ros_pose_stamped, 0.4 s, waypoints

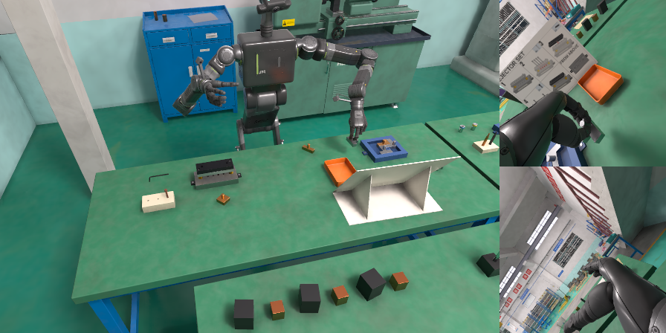R 522 -280 477, 56 82 13, 81 -57 11, 96, tips 15 -12 123, 21 106 124, 4 106 125, -13 107 122, -28 104 102. L 461 327 107, 2 1 -100, -97 23 -2, 4, tips 15 -36 124, 24 -53 125, 6 -57 126, -9 -40 59, -20 -38 54. Base. Camera 1680 -431 1081, -75 14 -65, 21 98 -2
right_pose: {position: {x: 0.5219, y: -0.2798, z: 0.4767}, orientation: {x: -0.563, y: -0.339, z: -0.684, w: 0.316}}
right_gripper: {position: 0.0960}
right_thumb: {thumb_x: 0.0149, thumb_y: -0.0120, thumb_z: 0.1231}
right_index: {index_x: 0.0211, index_y: 0.1057, index_z: 0.1242}
right_middle: {middle_x: 0.0039, middle_y: 0.1063, middle_z: 0.1253}
right_ring: {ring_x: -0.0125, ring_y: 0.1067, ring_z: 0.1216}
right_little: {little_x: -0.0281, little_y: 0.1044, little_z: 0.1022}
left_pose: {position: {x: 0.4613, y: 0.3271, z: 0.1074}, orientation: {x: -0.621, y: 0.784, z: -0.001, w: 0.012}}
left_gripper: {position: 0.0037}
left_thumb: {thumb_x: 0.0149, thumb_y: -0.0361, thumb_z: 0.1238}
left_index: {index_x: 0.0243, index_y: -0.0527, index_z: 0.1254}
left_middle: {middle_x: 0.0056, middle_y: -0.0571, middle_z: 0.1256}
left_ring: {ring_x: -0.0095, ring_y: -0.0402, ring_z: 0.0588}
left_little: {little_x: -0.0202, little_y: -0.0380, little_z: 0.0541}
base: {forward: 0.0000, left: 0.0000, turn_left: 0.000}

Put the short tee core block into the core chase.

right_pose: {position: {x: 0.5220, y: -0.2793, z: 0.4768}, orientation: {x: -0.563, y: -0.339, z: -0.684, w: 0.316}}
right_ring: {ring_x: -0.0126, ring_y: 0.1067, ring_z: 0.1216}
left_pose: {position: {x: 0.4935, y: 0.4290, z: 0.1072}, orientation: {x: -0.589, y: 0.808, z: -0.005, w: 0.017}}
left_gripper: {position: 0.0000}
left_thumb: {thumb_x: 0.0166, thumb_y: -0.0503, thumb_z: 0.1190}
left_index: {index_x: 0.0222, index_y: -0.0459, index_z: 0.1228}
left_middle: {middle_x: 0.0055, middle_y: -0.0502, middle_z: 0.1221}
left_ring: {ring_x: -0.0097, ring_y: -0.0403, ring_z: 0.0590}
left_little: {little_x: -0.0201, little_y: -0.0377, little_z: 0.0543}
base: {forward: 0.0001, left: -0.0002, turn_left: 0.000}
